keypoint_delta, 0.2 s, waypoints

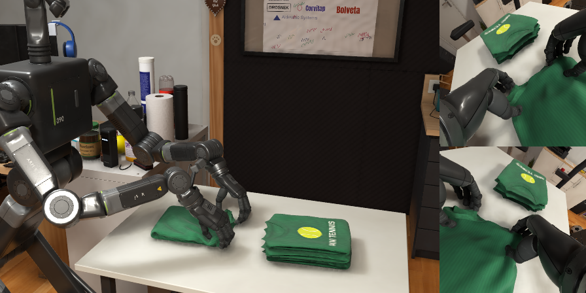R -13 711 1273, 0 98 22, 96 6 -26, 27, tips 17 31 122, 21 71 124, 4 75 124, -13 75 122, -28 77 109. L 32 712 1400, -13 98 -18, -92 -5 39, 49, tips 15 -15 124, 21 -78 125, 4 -80 125, -13 -77 121, -28 -79 109. Base. Camera 1531, 0 32 95, 100 0 0

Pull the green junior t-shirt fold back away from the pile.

R496502500495500503504501500t499496502i500500501m500497501r500496500l500496501 L497503502528502487469499513t502473495i500514498m500508499r500505500l500504500 B500500500
